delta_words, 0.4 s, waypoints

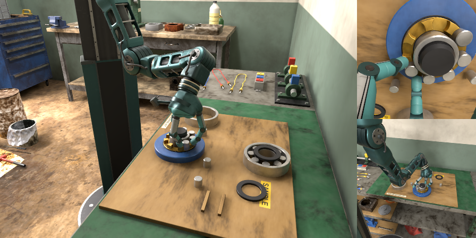R 17 435 713, 0 100 0, 65 0 76, 90, tips 0 -24 153, 97 56 135, -21 12 152. Base. Camera 502, 0 46 89, 100 1 0

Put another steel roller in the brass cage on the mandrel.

R right 11 up 45 away 16 ccw 3 open 1t500500500i500500500m500500500 B500500500
